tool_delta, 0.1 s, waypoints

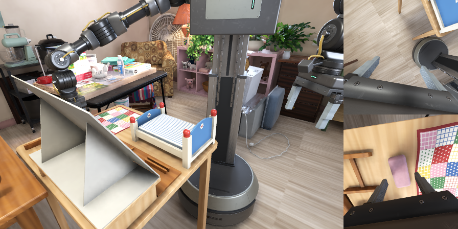R -454 430 777, 1 100 0, 54 0 84, 72. L 372 261 489, -17 99 -2, -14 0 99, 110. Base. Camera 491, -1 46 89, 100 3 0

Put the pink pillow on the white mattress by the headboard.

R500500500500501500500 L500500500 B500500500
